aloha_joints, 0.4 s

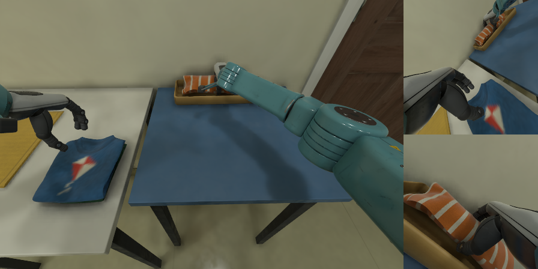R joints 94 2 -80 40 22 -41 62, 837 -52 44, 43 2 -90, 90 3 43, 55, tips 16 12 125, 21 82 125, 4 82 126. L joints -28 100 56 134 74 -66 50, 486 303 129, -1 0 -100, -99 14 1, 49, tips 15 -15 124, 21 -79 125, 4 -79 125. Torso joints 135. Base. Head 1 48. Camera 229 2 423, 67 1 -74, 2 -100 0
[-0.495, 1.742, 0.969, 2.344, 1.295, -1.156, 0.865, 0.51, 0.015, -0.015, 0.124, 0.021, -0.079, 0.125, 0.004, -0.079, 0.125, 1.639, 0.032, -1.395, 0.701, 0.381, -0.715, 1.086, 0.57, 0.016, 0.012, 0.125, 0.021, 0.082, 0.125, 0.004, 0.082, 0.126, 0.135, 0.000, 0.000, 0.000, 0.018, 0.839]

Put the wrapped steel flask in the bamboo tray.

[-0.498, 1.743, 0.967, 2.344, 1.292, -1.154, 0.866, 0.52, 0.016, -0.014, 0.124, 0.021, -0.079, 0.125, 0.004, -0.079, 0.125, 1.695, 0.183, -1.397, 1.050, 0.414, -0.931, 1.126, 0.72, 0.014, 0.002, 0.125, 0.021, 0.091, 0.125, 0.004, 0.091, 0.125, 0.136, 0.000, 0.000, 0.000, 0.019, 0.839]
